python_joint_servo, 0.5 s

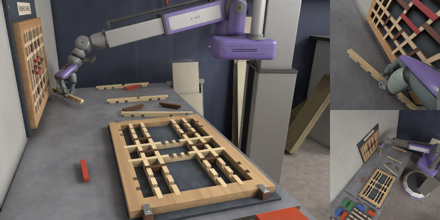R joints -18 78 243 26 -48 -45, 782 317 842, 0 0 -100, 63 77 0, 7, tips 15 37 122, 23 59 122, 7 58 123, -8 28 65, -17 31 57. Torso joints 700. Base. Camera 293 1492 1202, 5 -94 -34, -100 -5 0
arm.servo_j([-0.318, 1.354, 0.243, 0.448, -0.835, -0.786])
arm.gripper.move(0.007)
arm.move_thumb(0.015, 0.037, 0.122)
arm.move_index(0.023, 0.059, 0.122)
arm.move_middle(0.007, 0.058, 0.123)
arm.move_ring(-0.008, 0.028, 0.065)
arm.move_little(-0.017, 0.031, 0.057)
torso.move(0.700)
base.move(0.000, 0.000, 0.000)

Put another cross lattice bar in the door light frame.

arm.servo_j([-0.410, 1.389, 0.193, 0.485, -0.909, -0.864])
arm.gripper.move(0.000)
arm.move_thumb(0.017, 0.055, 0.114)
arm.move_index(0.022, 0.052, 0.120)
arm.move_middle(0.006, 0.047, 0.118)
arm.move_ring(-0.009, 0.028, 0.063)
arm.move_little(-0.016, 0.030, 0.058)
